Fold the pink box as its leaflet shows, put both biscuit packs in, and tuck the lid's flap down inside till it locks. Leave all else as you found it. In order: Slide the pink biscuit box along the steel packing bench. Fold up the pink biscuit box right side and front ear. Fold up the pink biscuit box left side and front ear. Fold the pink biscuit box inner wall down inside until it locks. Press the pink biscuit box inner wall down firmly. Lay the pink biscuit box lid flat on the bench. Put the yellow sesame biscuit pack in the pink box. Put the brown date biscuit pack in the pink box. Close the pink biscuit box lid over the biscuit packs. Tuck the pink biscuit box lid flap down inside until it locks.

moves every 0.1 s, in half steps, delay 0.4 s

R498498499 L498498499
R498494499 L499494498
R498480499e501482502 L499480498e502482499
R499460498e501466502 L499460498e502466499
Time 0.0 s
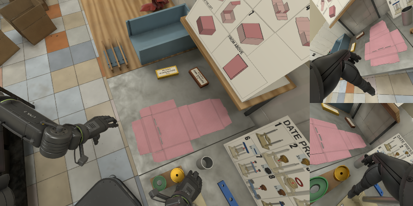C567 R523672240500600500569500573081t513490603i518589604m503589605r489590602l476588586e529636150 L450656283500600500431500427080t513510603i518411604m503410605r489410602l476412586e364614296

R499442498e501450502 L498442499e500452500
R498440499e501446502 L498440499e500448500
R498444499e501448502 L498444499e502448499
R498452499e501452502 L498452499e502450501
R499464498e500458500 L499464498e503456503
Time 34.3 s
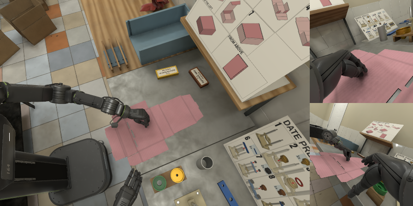C567 R469682242502581558553450568081t513490603i518589604m503590605r489590602l476588586e398670157 L484701304538586466407534484000t512451599i519463604m504467601r490461600l476456592e376684340

Lt506482488i500512493m500499501 B476506500
Lt505488492i499510495m500498501r500500501 B461510500
Lt505484488i499512493m500499500r501504498 B452512500
L487506499t506483488m500501500r501506497 B453511500
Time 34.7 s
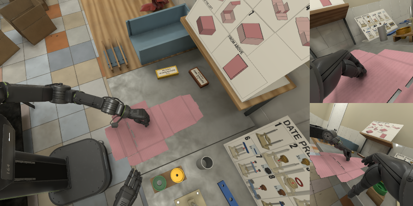C567 R468683242501581558553450568081t513490603i518589604m503590605r489590602l476588586e397670157 L484701304538586466407534484000t511450599i517464603m504467600r490461600l476456592e375683340

Lt505485490i498513493m500499501 B462509500
Lt506483488i499512493m500500501 B479505500
hold
hold
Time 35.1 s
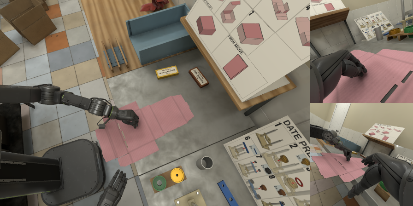C567 R449682240502581558553450568081t513490603i518589604m503590605r489590602l476588586e379670155 L465701302538586466408535484000t511450598i517465603m504467600r490460601l476456592e357684339

Lr500499501
Lr499495503
hold
hold
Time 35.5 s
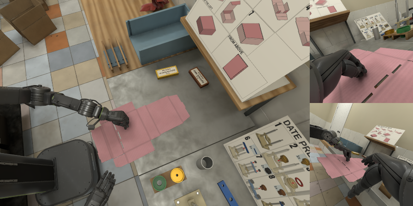C567 R444682240502581558553450568081t513490603i518589604m503590605r489590602l476588586e373670155 L460702301538586465407534484000t511450598i517465603m504467600r491464598l476456592e352684338

hold
L498496501
L498482501
L498468501
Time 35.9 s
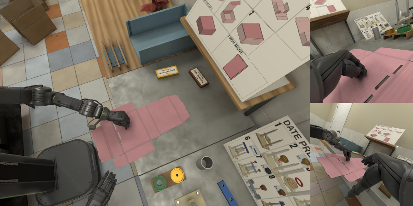C567 R444682240502581558553450568081t513490603i518589604m503590605r489590602l476588586e374670155 L460702301538586466407534484000t511450598i517465603m504467600r491464598l476456592e352684338

L499468502r500499501
hold
hold
Lr500501500
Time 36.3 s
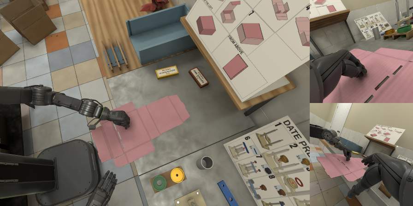C567 R445682240502581558553450568081t513490603i518589604m503590605r489590602l476588586e374670155 L460701301537586466407534484000t511450598i517465603m504467600r490461600l476456592e352684338

L498498501
hold
Lr500501500 B503499500
B511497500
B518494500
B517495500
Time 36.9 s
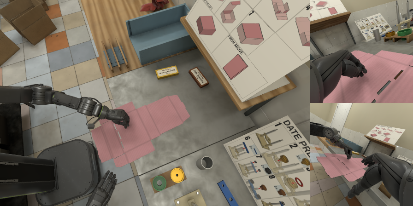C567 R445682240502581558553450568081t513490603i518589604m503590605r489590602l476588586e373670155 L460697301537586465407534484000t511450598i517465603m504467600r490461600l476456592e353683339

hold
hold
hold
hold
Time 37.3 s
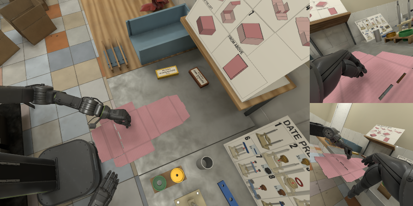C567 R448682240502581558553450568081t513490603i518589604m503590605r489590602l476588586e378670155 L464697301538586465407534484000t511450598i517465603m504467600r490462600l476456592e357683339

hold
hold
hold
hold
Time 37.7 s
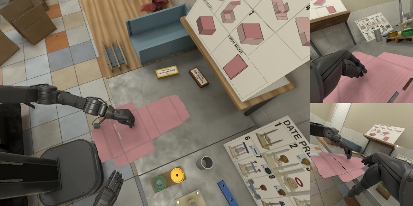C567 R450682240502581558553450568081t513490603i518589604m503590605r489590602l476588586e379670155 L466697302538586465407534484000t511450598i517465603m504467600r490462600l476456592e359683339

hold
hold
hold
L501508504500498500500
